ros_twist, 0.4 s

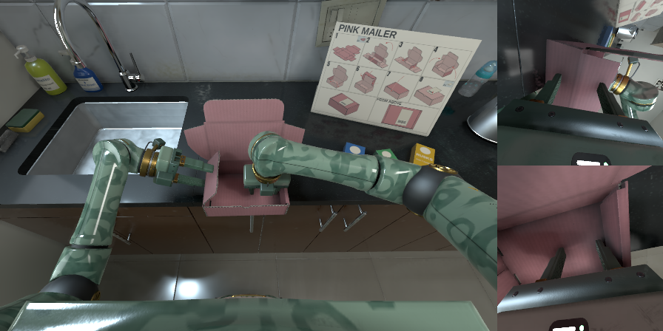R 415 -44 876, 14 0 -99, 0 -100 0, 57. L 424 118 939, 1 -90 -43, 1 -43 90, 68. Base. Head 0 54. Camera 123 0 1405, 58 0 -81, 0 -100 0

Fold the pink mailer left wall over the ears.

right_twist: {linear: {x: 0.000, y: 0.000, z: 0.000}, angular: {x: 0.00, y: 0.00, z: 0.00}}
right_gripper: {position: 0.058}
left_twist: {linear: {x: -0.005, y: -0.025, z: -0.004}, angular: {x: 0.66, y: 0.02, z: 0.03}}
left_gripper: {position: 0.071}
cmd_vel: {linear: {x: 0.000, y: 0.000}, angular: {z: 0.000}}
head: {pan: 0.00, tilt: 0.00}
